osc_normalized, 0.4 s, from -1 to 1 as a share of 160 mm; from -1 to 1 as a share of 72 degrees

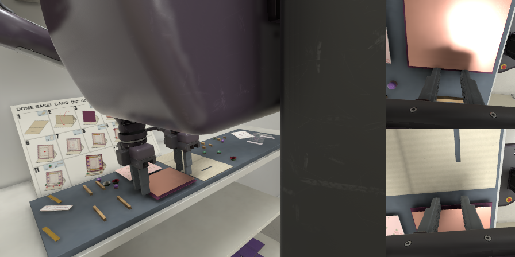R 391 -195 940, 0 1 -100, -100 0 0, 30. L 390 -53 939, 0 -1 -100, -100 0 0, 30. Base. Camera -131 188 1221, 75 -62 -24, -65 -75 -8

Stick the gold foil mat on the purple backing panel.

[0.000, -0.044, 0.027, 0.000, 0.000, 0.000, 0.45, -0.004, 0.022, 0.005, 0.002, 0.000, 0.003, 0.46, 0.000, 0.000, 0.000]
